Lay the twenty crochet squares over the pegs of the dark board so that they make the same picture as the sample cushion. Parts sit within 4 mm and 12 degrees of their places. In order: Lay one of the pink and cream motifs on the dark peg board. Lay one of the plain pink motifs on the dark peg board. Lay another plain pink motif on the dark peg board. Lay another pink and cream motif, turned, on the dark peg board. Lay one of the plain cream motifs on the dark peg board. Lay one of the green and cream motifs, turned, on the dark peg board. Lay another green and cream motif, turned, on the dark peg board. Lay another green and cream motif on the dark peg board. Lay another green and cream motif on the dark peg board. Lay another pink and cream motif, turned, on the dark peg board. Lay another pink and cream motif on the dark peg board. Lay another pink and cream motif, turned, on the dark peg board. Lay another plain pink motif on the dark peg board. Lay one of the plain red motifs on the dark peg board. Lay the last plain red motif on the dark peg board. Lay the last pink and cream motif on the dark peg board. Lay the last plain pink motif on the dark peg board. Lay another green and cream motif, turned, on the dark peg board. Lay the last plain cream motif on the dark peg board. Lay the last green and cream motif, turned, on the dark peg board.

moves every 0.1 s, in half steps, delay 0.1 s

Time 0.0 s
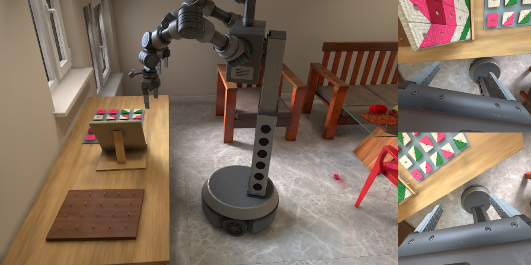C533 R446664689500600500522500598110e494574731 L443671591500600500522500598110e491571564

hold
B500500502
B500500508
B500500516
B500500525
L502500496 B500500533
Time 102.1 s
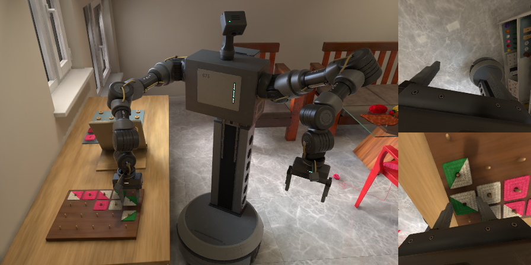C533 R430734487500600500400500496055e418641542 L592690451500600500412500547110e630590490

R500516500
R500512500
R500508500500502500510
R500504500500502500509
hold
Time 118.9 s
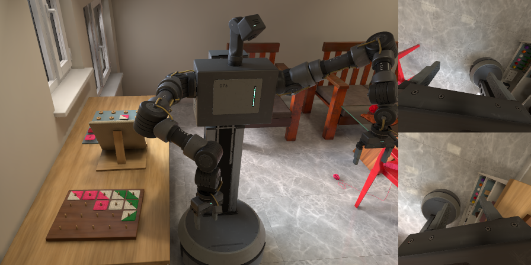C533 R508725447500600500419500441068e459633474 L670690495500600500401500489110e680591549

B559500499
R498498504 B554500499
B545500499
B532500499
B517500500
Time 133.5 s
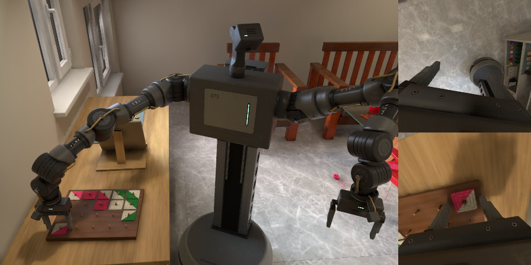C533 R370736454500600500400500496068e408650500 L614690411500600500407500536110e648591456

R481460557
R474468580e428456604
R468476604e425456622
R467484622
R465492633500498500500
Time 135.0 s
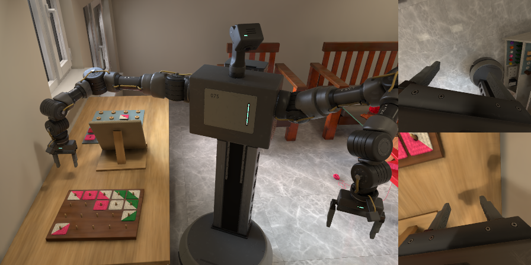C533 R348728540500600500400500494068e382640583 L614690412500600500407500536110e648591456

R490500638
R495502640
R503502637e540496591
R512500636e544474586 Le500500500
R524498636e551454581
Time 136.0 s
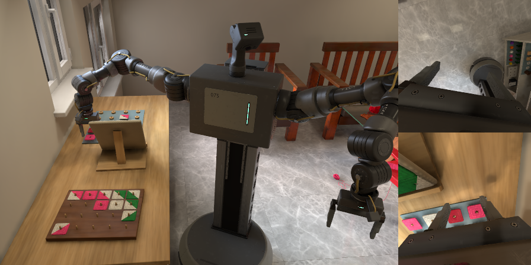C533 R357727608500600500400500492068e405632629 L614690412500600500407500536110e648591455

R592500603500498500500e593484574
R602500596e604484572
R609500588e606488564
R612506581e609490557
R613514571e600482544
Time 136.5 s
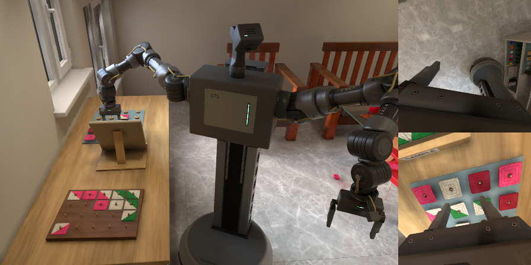C533 R381727633500600500400500491068e429628648 L614690412500600500407500536110e648591456

R605522559e577462525
R593526548500498500500e547450508
R571526534e523460500
R547524523e511476498
R522514510
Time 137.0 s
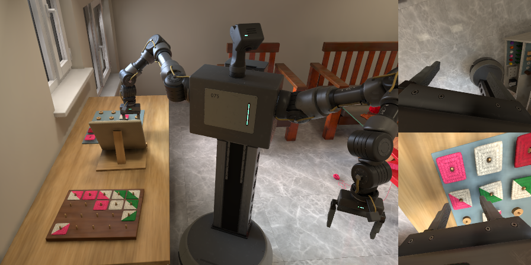C533 R403733645500600500400500490068e446619654 L614690411500600500407500536110e648591456

R508506505
hold
hold
hold
R499510498502502499500e489504497
R499522498502504499500e481508496
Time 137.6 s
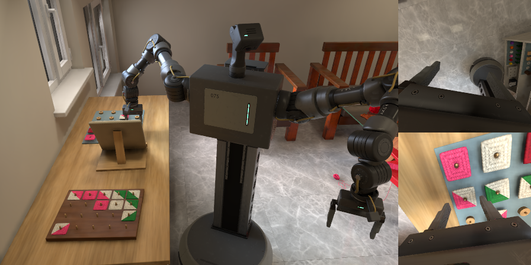C533 R405735646500600500400500490068e446619654 L614690411500600500407500536110e648591456

R497526499e481508496
R498520501e482504494
R500512500e484498493
R502508499500500500472e487494494
Re493496497
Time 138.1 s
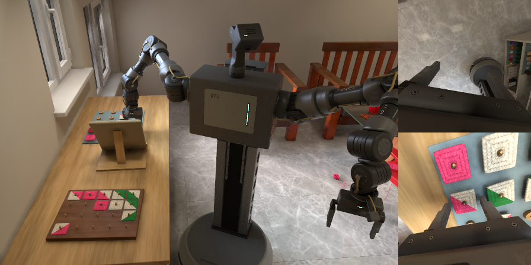C533 R405740646500600500400500492068e442620653 L614690412500600500407500536110e648591456

R500502500
hold
hold
hold
R500498500
R500486500
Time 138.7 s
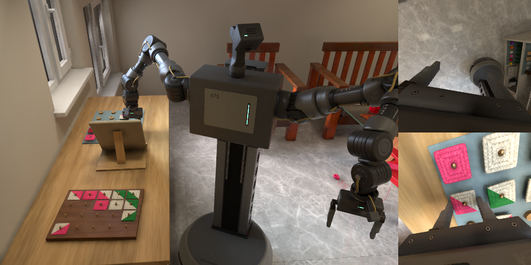C533 R405740646500600500400500492055e441619652 L614690411500600500407500536110e648591456

R497472499e493466488
R487462494e479452478
R473458486e469454472
R446460474e465470475
R427466466e454484472
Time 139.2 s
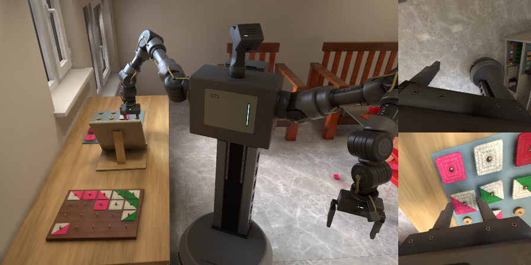C533 R401732644500600501400500492055e438612649 L614690411500600500407500536110e648591456

R404476452
R392484440500502500500
R386492427
R388496419
R396500409
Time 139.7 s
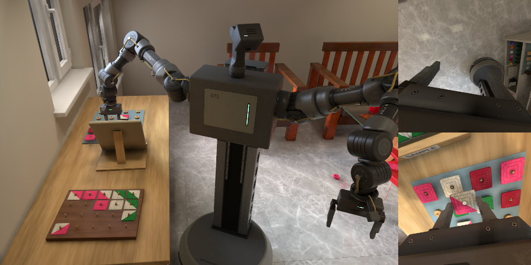C533 R376727630500600500400501493055e421611639 L614690412500600500407500536110e648591456

R405500404
R411500395
R419500388498502501500
R433502381
R444500377e446546440
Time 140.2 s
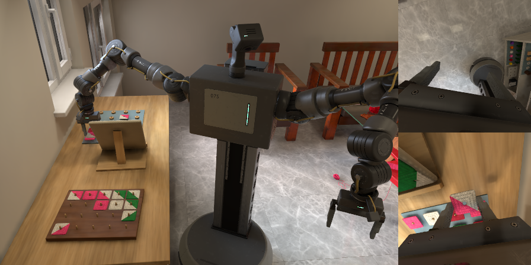C533 R354727604500600500400500494055e402619623 L614690411500600500407500536110e648591456

R456500369e450550439
R469500366e455552439
R481500363
R491500362
R501500362
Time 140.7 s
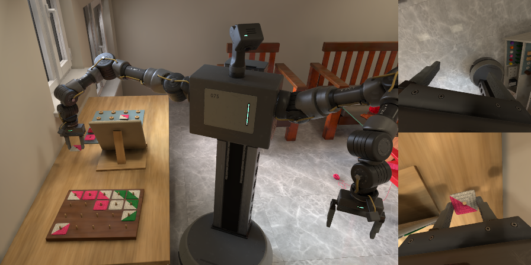C533 R346727571500600500400500494055e390631607 L614690411500600500407500536110e648591456

R510500362500502500500
R516500363
R519502368
R521502379e480532411
R520500393e484506418
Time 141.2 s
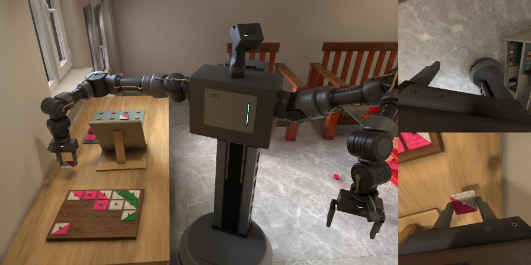C533 R349728537500600500400500495055e383645587 L614690411500600500407500536110e648591456

R521496397e490498419
R527498389e491502406
R532500374e495494390
R536502365500500500500e502486379
R537500366500502500500e507474375
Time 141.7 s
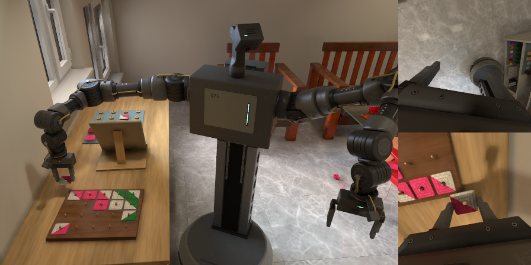C533 R356728508500600500400500495055e381646564 L614690412500600500407500536110e648591456

R541506369e518470373
R539510374e528470374
R538512387e534478385
R532518407e534496403
R523518434
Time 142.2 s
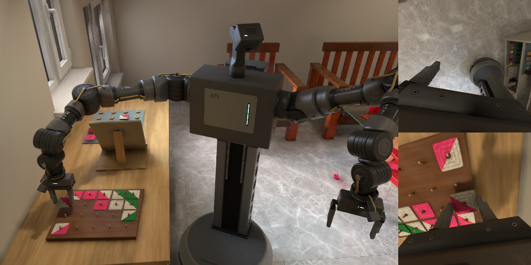C533 R366730477500600500400500496055e386640532 L614690411500600500407500536110e648591456

R516516457
R507512481
hold
hold
hold
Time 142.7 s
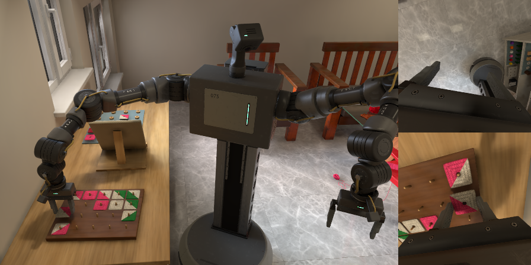C533 R369733469500600500400500496055e391642522 L614690411500600500407500536110e648591456

R501504502500502500500
R499510503
R499518503
R500520500
R500524500
R500522500
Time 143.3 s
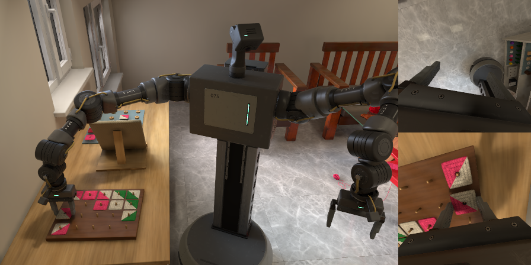C533 R369736470500600500400500496055e391643522 L614690411500600500407500536110e648591456

R500518500
R500510500500500500510
R500504500500500500509
hold
hold
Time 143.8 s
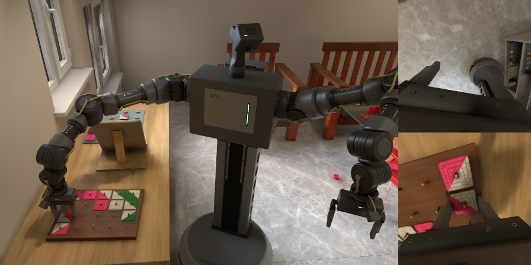C533 R369739470500600500400500496065e392646521 L614690411500600500407500536110e648591456

R500498500500500500504
R500486500
R499472503
R496462512
R490460530
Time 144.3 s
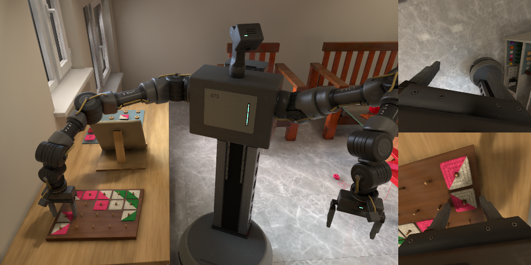C533 R369736470500600500400500496068e391644522 L614690411500600500407500536110e648591456

R479462553
R472470576500498500500
R465478599500496500500
R461486616500496500500
R459492627500496500500e474486617
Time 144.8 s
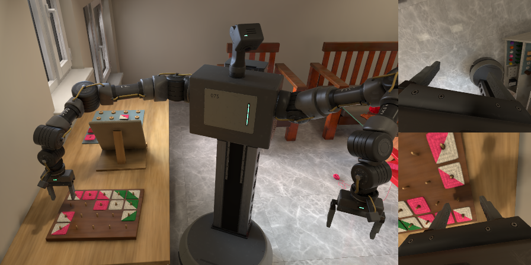C533 R362728487500600500400500495068e385639537 L614690411500600500407500536110e648591456

R460496629500494500500
R462498628500492500500
R463500629500492500500
R464502631502490499500
R465500630502490499500
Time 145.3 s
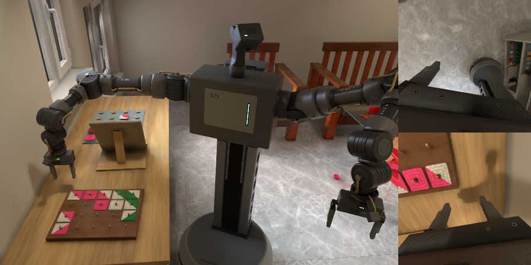C533 R352727519500600500401500489068e380638566 L614690411500600500407500536110e648591455

R470500629500490500500
R475500631500490500500
R478500631500488500500
R483500631501486502500
R493500632501484502500
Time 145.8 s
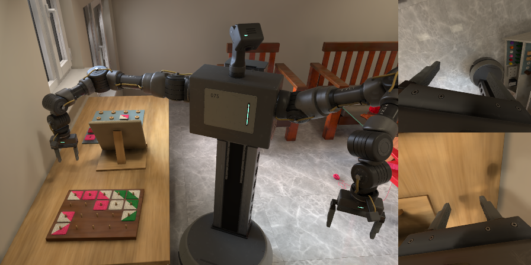C533 R345728552500600500402500479068e384641592 L614690412500600500407500536110e648591455

R504500634500482500500
R514500633500480500500e543492588 Le500502500
R521500633502478499500e546470585 Le500502500
R528498631503474501500e550464580
R530496627501472502500e555474577
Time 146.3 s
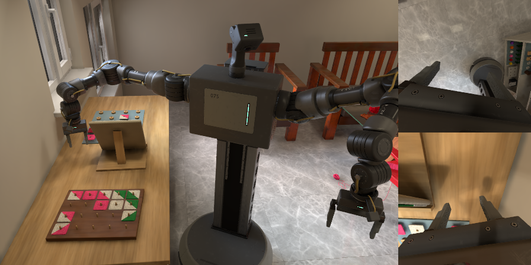C533 R347728586500600500407500462068e394640615 L614690412500600500407500536110e648591455

R534498627500470500500e559480579
R540500628500468500500
R542502627500464500500
R543500626500460500500
R544500623500458500500e556480548
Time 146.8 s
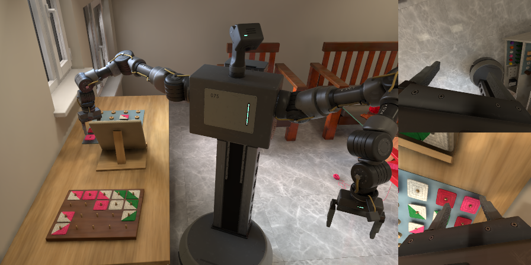C533 R356728618500600500422500438068e408634633 L614690412500600500407500536110e648591455

R546500622500458500500
R547500621500456500500
R547498621500452500500
R548500619500450500500
R548500619500448500500
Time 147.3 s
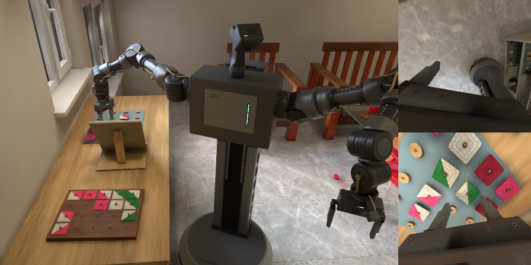C533 R367727649500600500451500413068e420628643 L614690412500600500407500536110e648591456

R548506619501446502500
R548514614501446502500
R545522602502450499500
R538524587502456499500
R526526564500464500500
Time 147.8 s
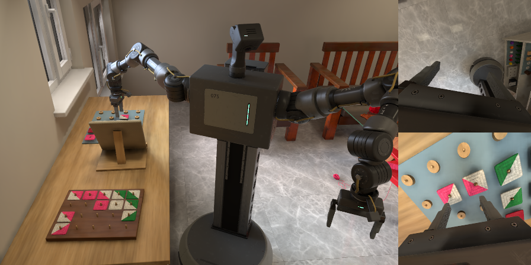C533 R378731676500600500494500400068e425628646 L614690412500600500407500536110e648591456

R518524543501476502500
R508514521501488502500
R505504508
hold
hold
